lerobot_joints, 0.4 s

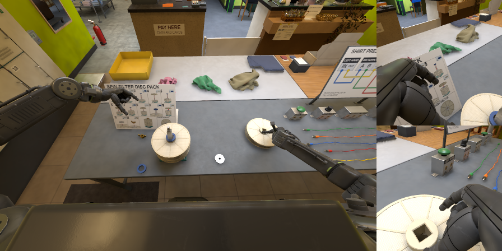R joints 16 61 -46 80 3 -41 140, 516 -499 93, 55 16 -82, 28 -96 0, 47, tips 13 -2 105, 13 80 105, 5 36 62, -8 34 55, -18 33 50. L joints 57 73 -61 106 106 -46 14, 498 236 345, -18 -55 -82, -95 30 0, 51, tips 13 4 105, 12 -82 105, 5 -36 62, -9 -34 56, -18 -33 50. Torso joints 904. Base. Head -1 56. Camera 124 -1 742, 56 -1 -83, -2 -100 0
{"right_j1.pos": 15.7, "right_j2.pos": 60.9, "right_j3.pos": -46.5, "right_j4.pos": 80.0, "right_j5.pos": 2.7, "right_j6.pos": -41.2, "right_j7.pos": 140.4, "right_grip.pos": 58, "right_thumb_x.pos": 12.8, "right_thumb_y.pos": -1.7, "right_thumb_z.pos": 104.6, "right_index_x.pos": 12.7, "right_index_y.pos": 79.6, "right_index_z.pos": 105.5, "right_middle_x.pos": 5.1, "right_middle_y.pos": 36.1, "right_middle_z.pos": 61.9, "right_ring_x.pos": -8.2, "right_ring_y.pos": 33.7, "right_ring_z.pos": 55.5, "right_little_x.pos": -17.6, "right_little_y.pos": 32.5, "right_little_z.pos": 49.8, "left_j1.pos": 56.5, "left_j2.pos": 73.1, "left_j3.pos": -61.3, "left_j4.pos": 106.1, "left_j5.pos": 106.2, "left_j6.pos": -45.7, "left_j7.pos": 14.3, "left_grip.pos": 63, "left_thumb_x.pos": 12.6, "left_thumb_y.pos": 3.7, "left_thumb_z.pos": 104.6, "left_index_x.pos": 12.4, "left_index_y.pos": -82.3, "left_index_z.pos": 105.5, "left_middle_x.pos": 5.3, "left_middle_y.pos": -36.5, "left_middle_z.pos": 62.2, "left_ring_x.pos": -8.7, "left_ring_y.pos": -33.7, "left_ring_z.pos": 55.6, "left_little_x.pos": -18.1, "left_little_y.pos": -33.0, "left_little_z.pos": 50.2, "t1.pos": 904.1, "forward.pos": 0.0, "left.pos": 0.0, "turn_left.pos": 0.0, "pan.pos": -0.9, "tilt.pos": 56.0}

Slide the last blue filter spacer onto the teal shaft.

{"right_j1.pos": 20.7, "right_j2.pos": 53.7, "right_j3.pos": -49.4, "right_j4.pos": 69.2, "right_j5.pos": 0.3, "right_j6.pos": -37.5, "right_j7.pos": 139.5, "right_grip.pos": 45, "right_thumb_x.pos": 12.8, "right_thumb_y.pos": 5.2, "right_thumb_z.pos": 104.5, "right_index_x.pos": 12.7, "right_index_y.pos": 71.7, "right_index_z.pos": 105.4, "right_middle_x.pos": 5.1, "right_middle_y.pos": 36.4, "right_middle_z.pos": 61.4, "right_ring_x.pos": -8.2, "right_ring_y.pos": 33.8, "right_ring_z.pos": 55.1, "right_little_x.pos": -17.4, "right_little_y.pos": 32.5, "right_little_z.pos": 49.9, "left_j1.pos": 56.5, "left_j2.pos": 73.1, "left_j3.pos": -61.3, "left_j4.pos": 106.1, "left_j5.pos": 106.2, "left_j6.pos": -45.6, "left_j7.pos": 14.3, "left_grip.pos": 63, "left_thumb_x.pos": 12.3, "left_thumb_y.pos": 3.6, "left_thumb_z.pos": 104.6, "left_index_x.pos": 12.4, "left_index_y.pos": -82.3, "left_index_z.pos": 105.5, "left_middle_x.pos": 5.3, "left_middle_y.pos": -36.8, "left_middle_z.pos": 62.0, "left_ring_x.pos": -8.7, "left_ring_y.pos": -33.7, "left_ring_z.pos": 55.6, "left_little_x.pos": -17.9, "left_little_y.pos": -33.1, "left_little_z.pos": 50.2, "t1.pos": 904.1, "forward.pos": 0.1, "left.pos": 0.0, "turn_left.pos": 0.0, "pan.pos": -0.9, "tilt.pos": 55.9}
